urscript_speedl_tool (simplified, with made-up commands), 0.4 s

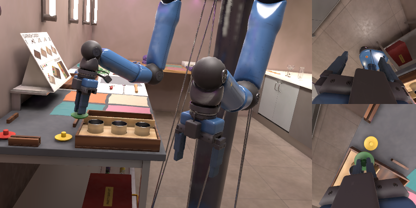R -255 312 973, -12 98 -13, -72 0 70, 17. L 129 303 606, 0 100 0, -74 0 67, 94. Base. Camera 1286, 3 26 97, 99 -10 0

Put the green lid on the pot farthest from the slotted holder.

right: speedl(in_tool([-0.139, -0.117, -0.022, 0.00, 0.00, 0.00]), a=5)
right: rq_move(223)
left: speedl(in_tool([0.000, 0.000, 0.000, 0.00, 0.00, 0.00]), a=5)
left: rq_move(0)
set_base([0.000, 0.000, 0.000])
